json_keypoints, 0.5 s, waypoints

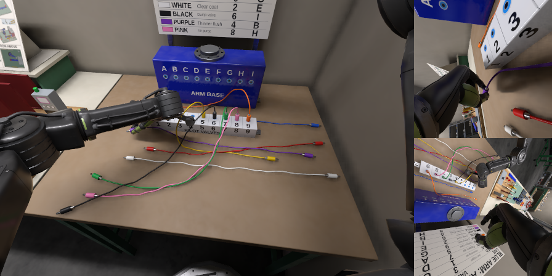R 634 -161 475, 80 -2 -60, -39 74 -54, 15, tips 15 26 124, 15 68 125, 6 44 74, -10 40 66, -21 39 60. L 577 171 46, -11 68 -72, -99 -16 0, 0, tips 15 -36 124, 16 -58 126, 7 -44 63, -10 -41 57, -21 -40 52. Base. Head -8 49. Camera 102 -12 504, 65 -9 -75, -14 -99 0
{"right": {"points": [537.8, -159.3, 546.4, 640.8, -174.1, 484.2, 627.4, -148.4, 465.5], "thumb": [15.4, 26.0, 124.3], "index": [15.1, 67.6, 125.3], "middle": [6.2, 43.6, 73.9], "ring": [-9.9, 40.5, 65.9], "little": [-21.1, 39.3, 59.5]}, "left": {"points": [590.4, 89.0, 132.7, 567.0, 169.3, 46.0, 587.1, 172.6, 46.1], "thumb": [14.6, -36.0, 123.7], "index": [15.6, -58.4, 126.0], "middle": [6.9, -44.4, 63.4], "ring": [-9.6, -40.7, 56.8], "little": [-21.1, -40.3, 51.7]}, "base": [0.0, 0.0, 0.000], "head": [-0.140, 0.847]}

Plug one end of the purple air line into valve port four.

{"right": {"points": [537.6, -159.0, 546.4, 640.6, -173.6, 484.2, 627.3, -148.2, 465.6], "thumb": [15.6, 26.1, 124.3], "index": [15.4, 66.7, 125.2], "middle": [6.2, 43.7, 74.1], "ring": [-9.9, 40.7, 66.3], "little": [-20.8, 39.4, 59.6]}, "left": {"points": [593.8, 85.1, 197.0, 573.8, 133.9, 88.7, 593.7, 135.5, 87.6], "thumb": [16.7, -47.4, 120.6], "index": [17.7, -44.3, 120.9], "middle": [6.9, -44.5, 62.9], "ring": [-10.1, -43.0, 55.4], "little": [-21.4, -41.8, 50.3]}}
